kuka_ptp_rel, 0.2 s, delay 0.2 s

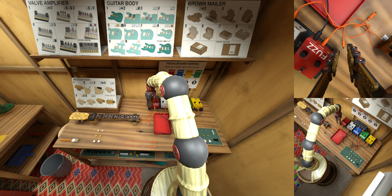R joints -7 36 11 80 0 53 -30, 712 79 140, 0 0 -100, -60 80 0, 20. Torso joints 246. Base. Camera 61 184 900, 70 -8 -71, -11 -99 0

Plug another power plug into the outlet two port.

PTP_REL {A1 -0.04, A2 2.40, A3 1.73, A4 -0.23, A5 -0.05, A6 -4.02, A7 1.74}
